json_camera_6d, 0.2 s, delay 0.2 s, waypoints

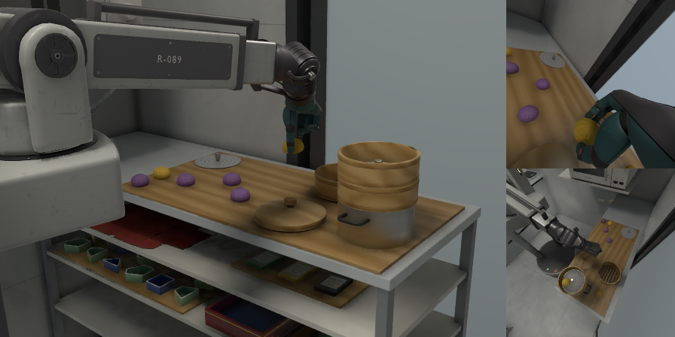R 91 -55 1342, -5 94 33, 24 -31 92, 40, tips 15 18 122, 24 74 123, 6 72 123, -9 31 77, -18 32 69. Base. Camera 523, -2 -95 -31
{"arm": {"position": [0.091, -0.055, 1.342], "rotation": [-0.969, -0.125, 0.212, 0.241, -0.309, 0.920], "gripper": 0.040, "thumb": [0.015, 0.018, 0.122], "index": [0.024, 0.074, 0.123], "middle": [0.006, 0.072, 0.123], "ring": [-0.009, 0.031, 0.077], "little": [-0.018, 0.032, 0.069]}, "base": [0.000, 0.000, 0.000]}

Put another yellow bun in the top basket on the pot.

{"arm": {"position": [0.140, -0.082, 1.259], "rotation": [-0.981, -0.108, 0.164, 0.190, -0.312, 0.931], "gripper": 0.037, "thumb": [0.015, 0.020, 0.122], "index": [0.024, 0.074, 0.123], "middle": [0.006, 0.071, 0.122], "ring": [-0.009, 0.031, 0.076], "little": [-0.017, 0.032, 0.069]}, "base": [0.000, 0.000, 0.000]}
